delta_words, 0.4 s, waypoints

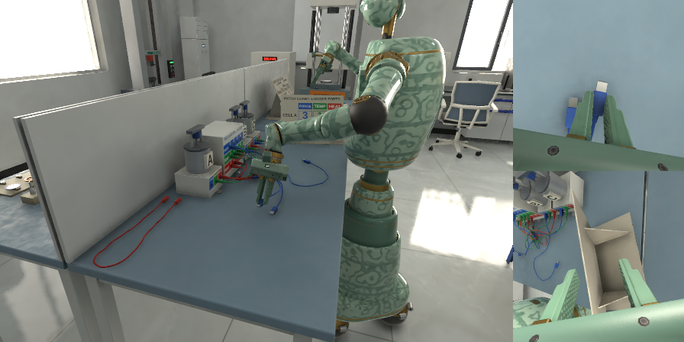R 333 186 1726, -50 75 -42, 1 49 87, 50. L 22 449 806, -22 91 -36, -87 -2 49, 14. Base. Camera 499, 0 40 92, 100 -1 0

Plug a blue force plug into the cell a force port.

L left 27 up 19 away 23 cw 21 close 13 B500500500
